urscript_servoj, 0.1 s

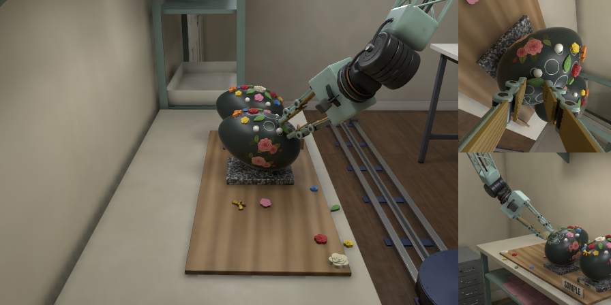R joints -35 44 100 -64 58 37, 838 245 1049, 45 -62 -64, 49 -43 76, 33. Torso joints 149. Base. Camera 965 1257 1446, 4 -90 -43, -100 -4 -1
servoj([-0.6066, 0.7616, 1.7422, -1.1256, 1.0180, 0.6502])
rq_move(207)
set_torso([0.149])
set_base([0.000, 0.000, 0.0000])

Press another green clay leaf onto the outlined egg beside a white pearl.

servoj([-0.6050, 0.7602, 1.7423, -1.1258, 1.0172, 0.6484])
rq_move(215)
set_base([0.000, 0.000, 0.0002])
